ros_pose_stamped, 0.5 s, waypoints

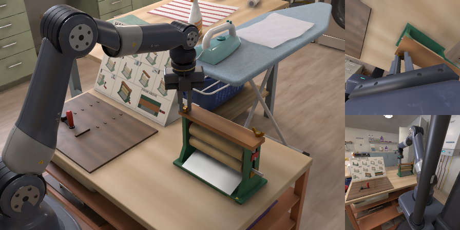R 583 -35 206, 1 -1 -100, 73 -69 1, 13. Base. Camera -169 -763 860, 58 60 -55, 70 -71 -4
pose: {position: {x: 0.5828, y: -0.0351, z: 0.2056}, orientation: {x: 0.918, y: 0.397, z: 0.001, w: 0.005}}
gripper: {position: 0.0130}
base: {forward: 0.0000, left: 0.0000, turn_left: 0.000}

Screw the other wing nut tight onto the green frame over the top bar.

pose: {position: {x: 0.5825, y: -0.0349, z: 0.2049}, orientation: {x: 0.992, y: -0.124, z: 0.003, w: 0.002}}
gripper: {position: 0.0003}
